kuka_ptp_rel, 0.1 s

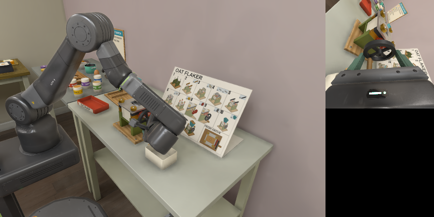R joints 58 54 72 58 104 158, 419 -294 988, 43 86 -27, 46 5 89, 91. Torso joints 477. Base. Camera -20 -872 1431, 59 66 -47, 76 -65 2

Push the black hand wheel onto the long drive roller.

PTP_REL {A1 -0.37, A2 -0.14, A3 0.80, A4 0.38, A5 -0.03, A6 0.64}
GRIP(81.0)
